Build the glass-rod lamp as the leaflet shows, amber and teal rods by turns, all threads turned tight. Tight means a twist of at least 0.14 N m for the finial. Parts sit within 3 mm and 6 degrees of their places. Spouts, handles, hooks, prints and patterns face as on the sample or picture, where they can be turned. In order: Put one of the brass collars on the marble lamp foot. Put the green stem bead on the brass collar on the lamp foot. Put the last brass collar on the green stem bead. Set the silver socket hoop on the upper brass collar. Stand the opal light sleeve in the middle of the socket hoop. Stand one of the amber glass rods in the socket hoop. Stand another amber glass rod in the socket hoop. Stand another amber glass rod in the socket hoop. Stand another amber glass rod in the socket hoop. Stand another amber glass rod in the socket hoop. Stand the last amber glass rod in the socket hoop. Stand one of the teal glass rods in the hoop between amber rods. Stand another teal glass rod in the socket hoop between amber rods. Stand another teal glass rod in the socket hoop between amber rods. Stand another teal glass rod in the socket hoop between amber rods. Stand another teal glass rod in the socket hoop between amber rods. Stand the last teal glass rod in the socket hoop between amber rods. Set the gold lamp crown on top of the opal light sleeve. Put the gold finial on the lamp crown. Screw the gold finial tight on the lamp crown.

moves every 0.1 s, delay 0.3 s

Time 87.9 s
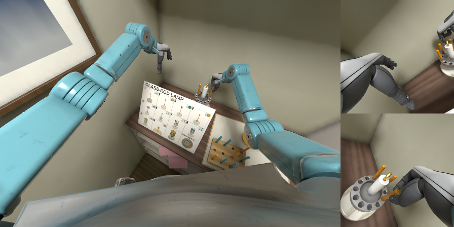C555 R565623383498600501490499599007t515531624i516560626m507545563e578590289 L490586387510599512454515413096t515512623i521394624m504394625e443552297

R506489473499492500500t500499500m499500504
R509492459500488500500m499501504
R510497449500486500500m500501503
R510500446499486499500
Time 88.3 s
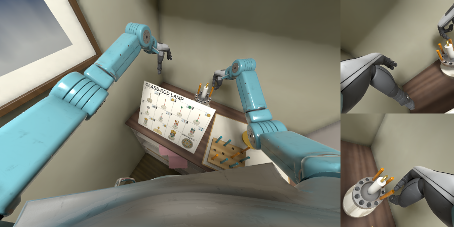C555 R567616377498600500484499599007t515531624i515563626m507543570e582591286 L490586387510599512454515413096t515512623i521394624m504394625e443552297

R509502445499487499500m500500502e523511457
R509505446499488500500e520509455
R508508446499489500500e517507452
R506510446499491500500m500500501
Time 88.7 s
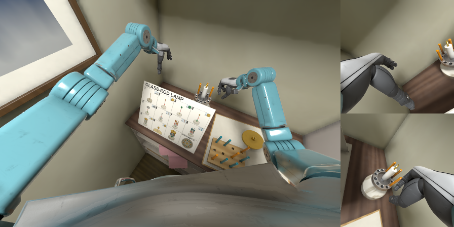C555 R571615355500600501465499594009t515530624i515563626m507544573e593596269 L490586387510599512454515413096t515512623i521394624m504394625e443552297

R503513446499493500500
R501516447500495500500
R497519448
R493520449499499500500e489502444
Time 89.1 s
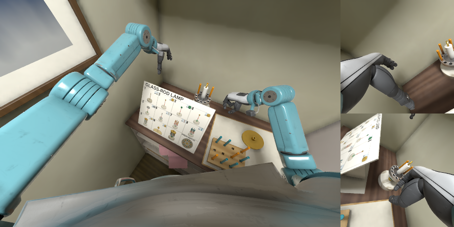C555 R573620332500600500453500588009t515530624i515563626m506544574e599599247 L490586387510599512454515413096t515512623i521394624m504394625e443552297

R488520450
R484519452
R480520454
R478520457
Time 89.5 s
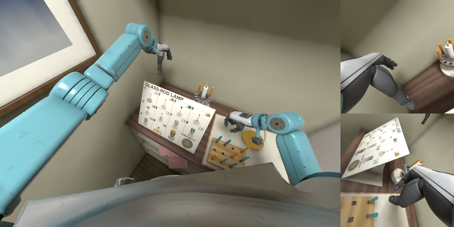C555 R570628310500600500450500587009t515530624i515563626m506544574e595599222 L490586387510599512454515413096t515512623i521394624m504394625e443552297

R482519467
R488517480
R494511491
R498505497
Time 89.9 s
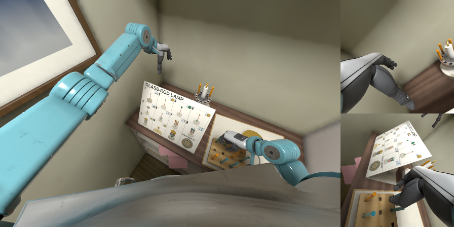C555 R562636292500600500450500587009t515530624i515563626m506544574e586595202 L490586387510599512454515413096t515512623i521394624m504394625e443552297

hold
hold
R498505499
R495512497e491502497
